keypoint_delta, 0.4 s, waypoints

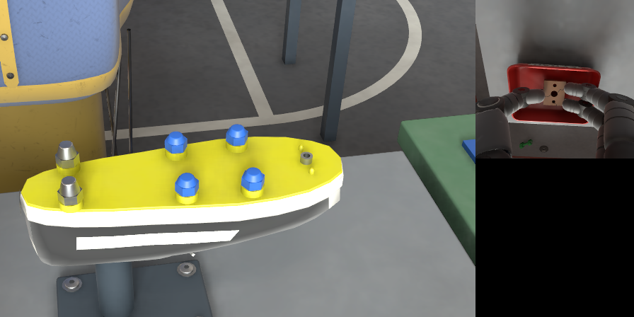R -268 552 172, 0 100 0, 98 0 22, 30, tips 0 -28 159, 15 25 161, -15 24 161. Camera 568, 2 61 79, 100 -4 0

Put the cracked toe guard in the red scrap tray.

R500500500504500501496500499t500499500i500501500m500501500
